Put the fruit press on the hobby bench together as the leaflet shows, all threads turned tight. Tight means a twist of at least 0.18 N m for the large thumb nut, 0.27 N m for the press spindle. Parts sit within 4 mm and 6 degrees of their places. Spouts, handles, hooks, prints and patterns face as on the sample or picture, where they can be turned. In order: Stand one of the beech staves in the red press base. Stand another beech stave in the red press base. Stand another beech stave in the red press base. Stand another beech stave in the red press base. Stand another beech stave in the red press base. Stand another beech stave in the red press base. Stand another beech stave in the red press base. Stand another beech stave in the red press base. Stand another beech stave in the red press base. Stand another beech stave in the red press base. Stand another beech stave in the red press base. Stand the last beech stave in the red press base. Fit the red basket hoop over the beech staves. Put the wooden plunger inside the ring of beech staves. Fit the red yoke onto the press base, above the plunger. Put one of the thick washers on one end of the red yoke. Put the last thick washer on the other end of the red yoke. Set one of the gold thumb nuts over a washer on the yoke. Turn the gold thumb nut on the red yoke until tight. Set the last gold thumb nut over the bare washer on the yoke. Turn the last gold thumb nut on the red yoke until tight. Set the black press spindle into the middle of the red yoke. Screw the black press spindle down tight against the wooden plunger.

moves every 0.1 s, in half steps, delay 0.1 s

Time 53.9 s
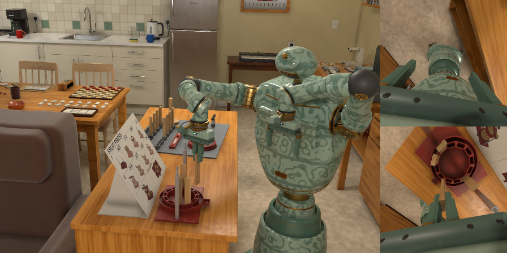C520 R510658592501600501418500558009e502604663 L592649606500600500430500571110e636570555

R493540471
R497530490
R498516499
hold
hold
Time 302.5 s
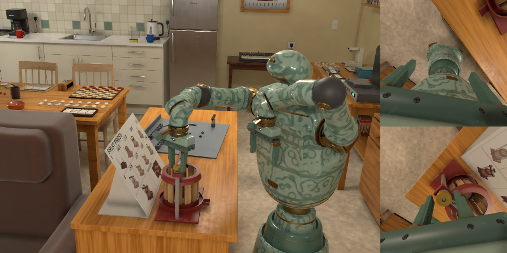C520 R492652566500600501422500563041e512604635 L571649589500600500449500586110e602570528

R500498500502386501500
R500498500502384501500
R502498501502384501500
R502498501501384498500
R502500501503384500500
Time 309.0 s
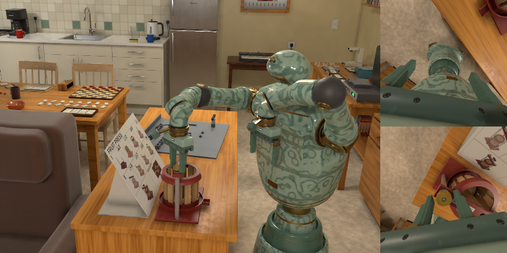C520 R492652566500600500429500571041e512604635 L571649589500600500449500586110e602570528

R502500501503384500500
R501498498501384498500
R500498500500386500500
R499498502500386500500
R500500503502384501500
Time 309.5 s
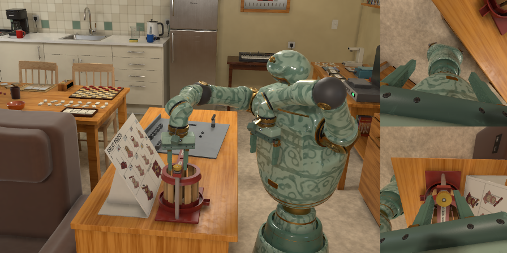C520 R492652566500600500403500475041e512601635 L571649589500600500449500586110e602570528

R502498501502384501500
R503498500503384500500e502502497
R502498501503384500500
R502500501503388500500
R500498500502400501500
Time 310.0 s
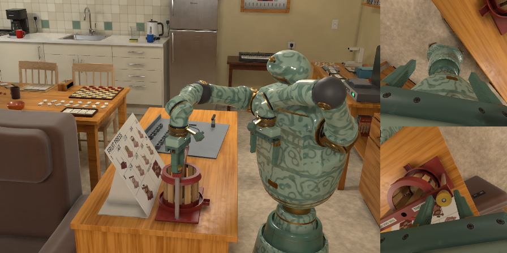C520 R492652566500600500463500407041e512601635 L571649589500600500449500586110e602570528

R500498500500416500500
R502500501500448500500
hold
hold
R500498500
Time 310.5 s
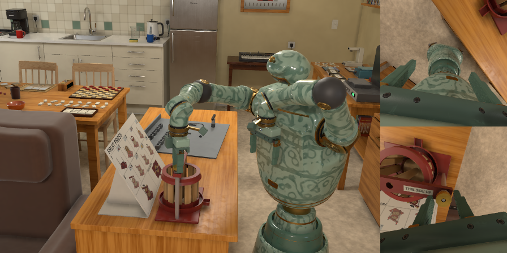C520 R492652566500600500532500405041e513600635 L571649589500600500449500586110e602570528

hold
hold
R502498501500526500460
R502498501500554500500
R502500501498582499500
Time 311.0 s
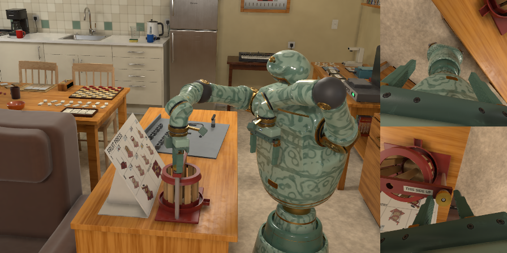C520 R492652566500600500526500403031e513600635 L571649589500600500449500586110e602570528

R502500501498602499500
R502500501498614499500
R502500501497616500500
R502500501497616500500
R502500501497616500500
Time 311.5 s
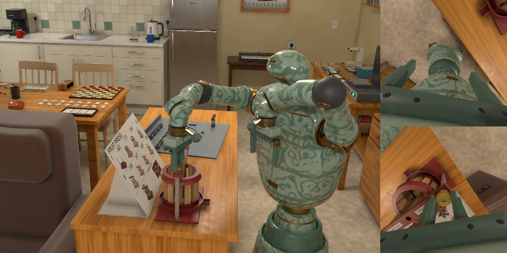C520 R492652566500600501441501419029e513601635 L571649589500600500449500586110e602570528

R502500501497616500500
R502500501497616500500e493514503
R502500501497616500500
R502500501497616500500
R502500501497616500500
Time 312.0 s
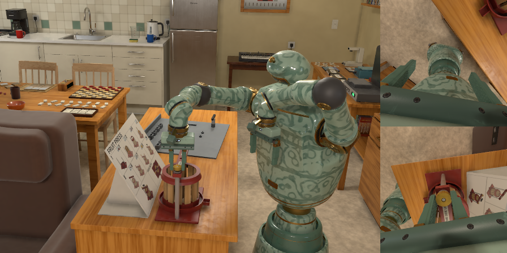C520 R492652566500600500401500510029e512603635 L571649589500600500449500586110e602570528

R502500501498616499500
R502498501498616499500
R502498501498616499500
R503498502498616499500
R503498502497614500500
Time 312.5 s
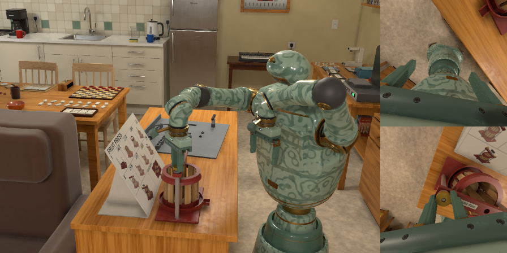C520 R492652566500600500458500591028e511604635 L571649589500600500449500586110e602570528

R503498500497614500500
R503498500498616499500e500518497
R503498500497616498500
R503498500496616499500
R503498500497616500500
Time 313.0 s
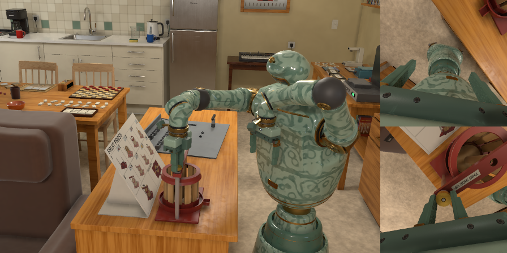C520 R492652566500600501548499588028e511608634 L571649589500600500449500586110e602570528

R503498500497616500500
R503498500497616500500
R503498500497612500500
R503498500497602500500
R503498500497584500500
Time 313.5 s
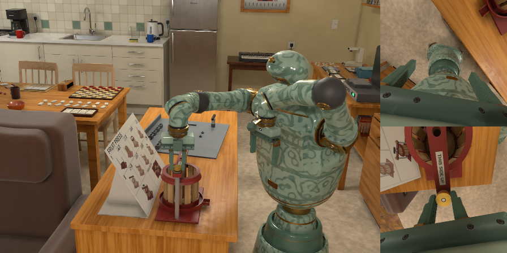C520 R492652566500600501600500493028e511610634 L571649589500600500449500586110e602570528

R503498500497550500500
hold
hold
R503498500500500500500
hold
hold
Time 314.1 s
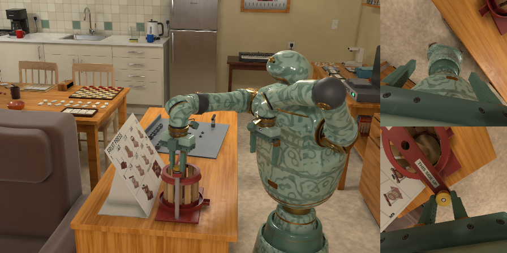C520 R492652566500600500589500454028e510611634 L571649589500600500449500586110e602570528

R503498500500474500513
R503498500500446500500
R502498501502416501500
R499498502502396501500
R499498502502386501500
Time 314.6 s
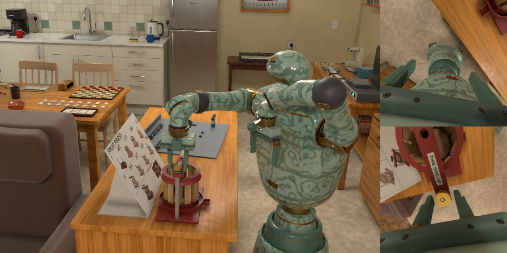C520 R492652566500600500600500497041e510610634 L571649589500600500449500586110e602570528

R500500500502384501500
R502500501502384501500e500496500
R502498501503386500500
R502498501503386500500
R500498500500384500500
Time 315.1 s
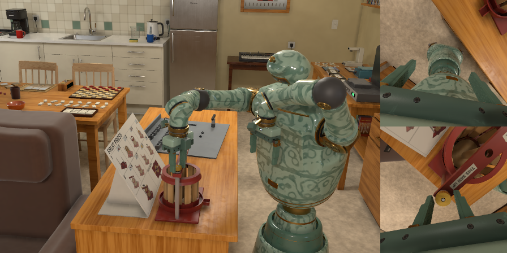C520 R492652566500600501554499584041e511608635 L571649589500600500449500586110e602570528

R500500500500384500500
R502498501502384501500
R502498501502384501500
R502498501502384501500
R500500500502386501500
